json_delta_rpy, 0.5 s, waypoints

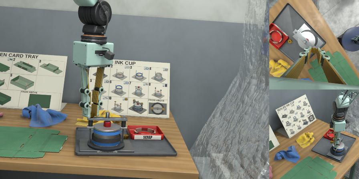R 642 -473 144, 0 -1 -100, -71 70 0, 26. Camera -554 -596 451, 98 -2 -18, -1 -100 7

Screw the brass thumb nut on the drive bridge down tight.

{"arm": {"position": {"x": 0.1, "y": -0.1, "z": -0.1}, "rotation": {"roll": 0.1, "pitch": -0.1, "yaw": -46.9}, "grip": 0.10}}
